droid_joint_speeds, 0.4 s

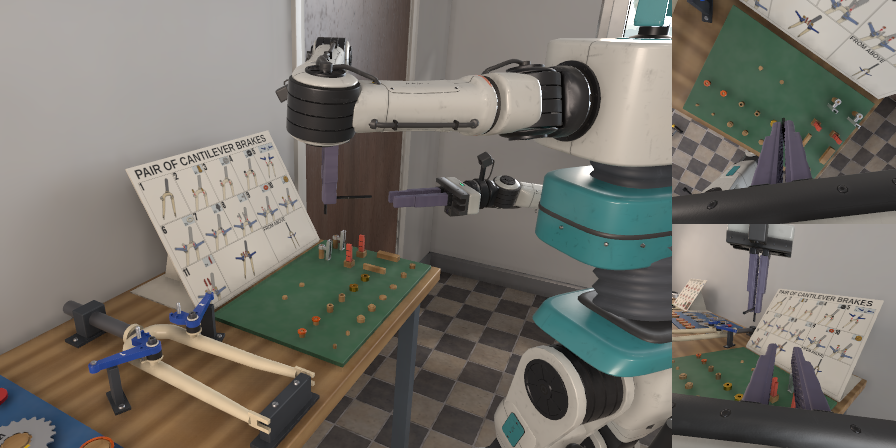R joints 31 6 -66 88 104 -18 -72, 378 269 159, 12 99 0, 99 -12 0, 22. L joints 74 94 -65 119 95 -98 107, 324 445 201, 0 1 -100, 99 -15 0, 4. Torso joints 384. Base. Camera -550 754 513, 87 -32 -37, -34 -94 1

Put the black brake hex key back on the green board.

[-0.01, 0.00, 0.01, -0.01, 0.01, -0.01, -0.02, 0.83, 0.14, -0.79, -0.06, -0.05, -0.11, -0.17, 0.77, 1.00, 0.004, 0.000, 0.000, 0.000]
